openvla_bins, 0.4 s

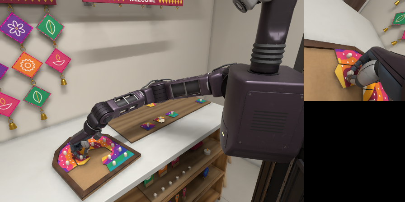R -271 210 692, -1 92 40, -100 2 -7, 3, tips 13 29 104, 13 51 105, 6 37 61, -8 34 54, -18 33 48. Base. Camera 1255, -3 -91 -40

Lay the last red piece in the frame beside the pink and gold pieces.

125 129 130 128 128 128 0 128 128 128 128 128 128 128 128 128 128 128 128 128 128 128 128 128 128
